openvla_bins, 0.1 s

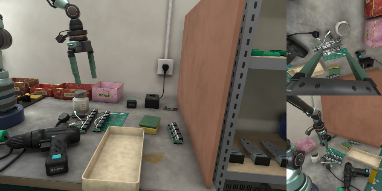R -219 -67 707, 10 95 31, 41 -32 85, 80. Camera 1057, 5 -96 -28

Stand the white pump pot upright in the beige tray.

122 130 136 128 100 116 255
